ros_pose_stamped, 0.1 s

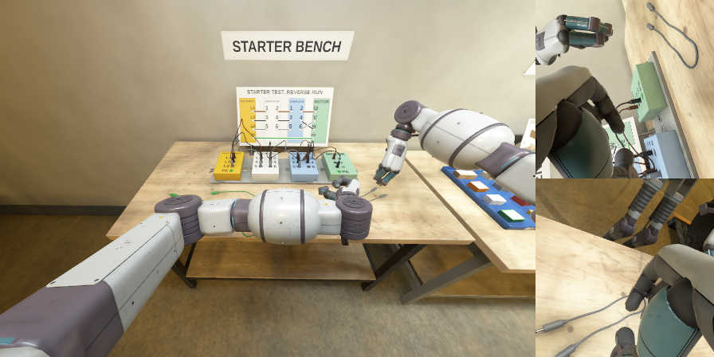R 728 -463 118, 22 5 -97, -87 46 -17, 12, tips 24 35 133, 26 82 136, 9 54 92. L 658 -231 143, 81 38 -45, -45 89 -5, 11, tips 24 -36 133, 26 -80 135, 9 -55 93. Base. Head 0 43. Camera 180 -1 622, 73 0 -68, 0 -100 0
right_pose: {position: {x: 0.7279, y: -0.4629, z: 0.1184}, orientation: {x: -0.516, y: 0.849, z: -0.035, w: 0.109}}
right_gripper: {position: 0.0125}
right_thumb: {thumb_x: 0.0241, thumb_y: 0.0351, thumb_z: 0.1331}
right_index: {index_x: 0.0256, index_y: 0.0819, index_z: 0.1355}
right_middle: {middle_x: 0.0087, middle_y: 0.0541, middle_z: 0.0925}
left_pose: {position: {x: 0.6585, y: -0.2312, z: 0.1430}, orientation: {x: -0.211, y: 0.823, z: 0.101, w: 0.517}}
left_gripper: {position: 0.0114}
left_thumb: {thumb_x: 0.0242, thumb_y: -0.0357, thumb_z: 0.1330}
left_index: {index_x: 0.0259, index_y: -0.0803, index_z: 0.1354}
left_middle: {middle_x: 0.0088, middle_y: -0.0547, middle_z: 0.0928}
base: {forward: 0.0000, left: 0.0000, turn_left: 0.000}
head: {pan: -0.002, tilt: 0.750}

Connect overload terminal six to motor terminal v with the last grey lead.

right_pose: {position: {x: 0.7242, y: -0.4744, z: 0.0845}, orientation: {x: -0.571, y: 0.819, z: -0.030, w: 0.046}}
right_gripper: {position: 0.0129}
right_index: {index_x: 0.0255, index_y: 0.0816, index_z: 0.1355}
right_middle: {middle_x: 0.0087, middle_y: 0.0546, middle_z: 0.0920}
left_pose: {position: {x: 0.6495, y: -0.2447, z: 0.1236}, orientation: {x: -0.223, y: 0.817, z: 0.113, w: 0.520}}
left_gripper: {position: 0.0111}
left_thumb: {thumb_x: 0.0243, thumb_y: -0.0358, thumb_z: 0.1330}
left_index: {index_x: 0.0256, index_y: -0.0809, index_z: 0.1356}
left_middle: {middle_x: 0.0088, middle_y: -0.0540, middle_z: 0.0922}
base: {forward: 0.0000, left: 0.0001, turn_left: 0.000}
head: {pan: 0.000, tilt: 0.750}
